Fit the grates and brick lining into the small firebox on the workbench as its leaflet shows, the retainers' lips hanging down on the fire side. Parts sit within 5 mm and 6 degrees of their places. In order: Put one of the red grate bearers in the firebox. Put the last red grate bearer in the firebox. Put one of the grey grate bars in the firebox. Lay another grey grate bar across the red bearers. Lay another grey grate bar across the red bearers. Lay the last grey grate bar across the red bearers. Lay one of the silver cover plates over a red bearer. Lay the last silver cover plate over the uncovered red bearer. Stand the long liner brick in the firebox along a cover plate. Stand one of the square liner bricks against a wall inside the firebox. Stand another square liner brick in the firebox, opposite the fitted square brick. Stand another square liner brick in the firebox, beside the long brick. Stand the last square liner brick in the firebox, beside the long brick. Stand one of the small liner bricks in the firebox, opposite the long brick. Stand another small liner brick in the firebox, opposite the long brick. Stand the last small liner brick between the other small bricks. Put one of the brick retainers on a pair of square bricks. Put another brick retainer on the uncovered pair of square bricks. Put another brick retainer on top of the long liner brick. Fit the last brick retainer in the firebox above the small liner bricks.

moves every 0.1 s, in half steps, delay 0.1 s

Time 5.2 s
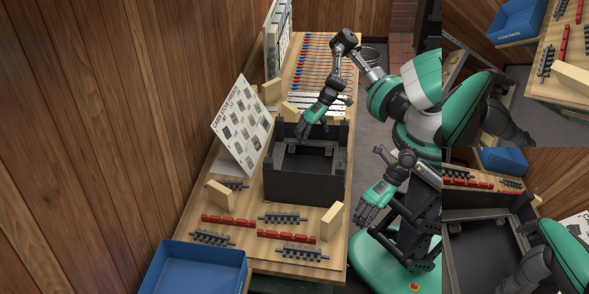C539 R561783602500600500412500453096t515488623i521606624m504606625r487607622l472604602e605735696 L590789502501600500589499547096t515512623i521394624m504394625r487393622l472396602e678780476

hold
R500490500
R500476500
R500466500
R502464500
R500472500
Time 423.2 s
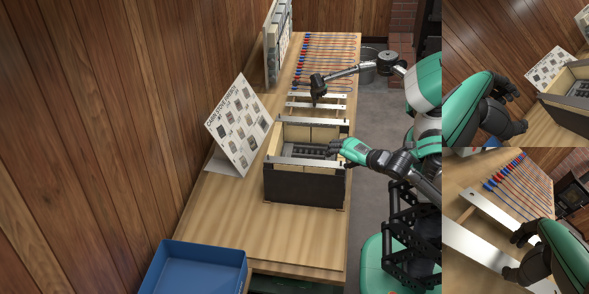C539 R581826723502600508524492597042t515517625i524575625m506575625r490540566l478539559e658773708 L567739517464582544554557438042t515482625i522425626m504425625r487424622l472423609e654768457

R498516492t500502500
R499518498
R500512500
R500504500
hold
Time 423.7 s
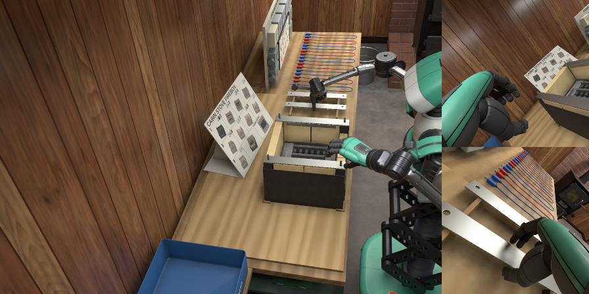C539 R580829720502600508525491597042t515518625i524575625m506575625r490540566l478539559e657774707 L567739517464582544554557438042t515482625i522425626m504425625r487424622l472423609e654768457

hold
Rt500505500i500496501m500496501
hold
Rt500505500i500495500m500495500
Rt499500500i500493500m500494500
Rt500510498i499493498m500494498r500500499l501500499
Rt501522494i498489497m500490496r500500497l501501498
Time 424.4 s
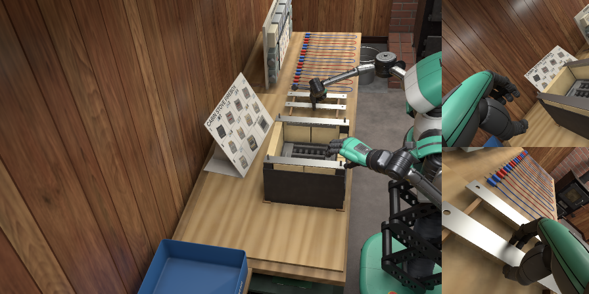C539 R580829720502600508525491597035t515520625i524570626m506570626r490540566l478539559e657774707 L567739516464582544554557438042t515482625i522425626m504425625r487424622l472423609e654768457

Rt503532490i498486496m499488495l501501497
Rt503530490r500500497
Rt503530490i498485496m499487495r500500497l501500498
Rt503529491m500486495r500500497l500500498
Rr500500497l500500498
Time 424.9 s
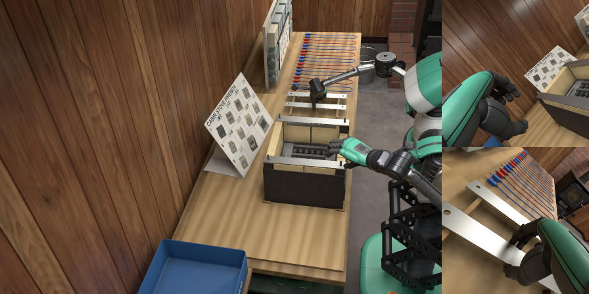C539 R580829720502600508524492597032t515523624i524570626m506570625r490540562l479540555e657774707 L567739516464582544554557438042t515482625i522425626m504425625r487424622l472423609e654768457

hold
R500496500r500501497l500501498
R500492500
R500486500
R500482500r500501498l500501498
R502482499
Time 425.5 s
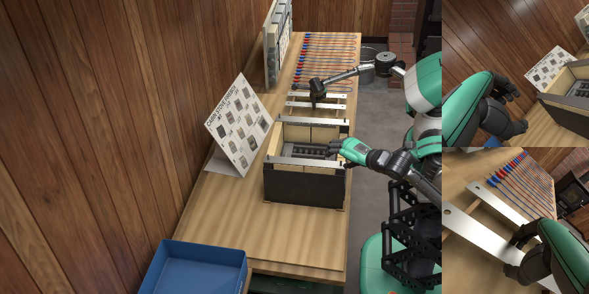C539 R580828720502600508524492597032t515523624i524570626m506570625r490541558l478541553e657774707 L567739517464582544554557438042t515482625i522425626m504425625r487424622l472423609e654768457

hold
R499490498r499501499
hold
hold
hold
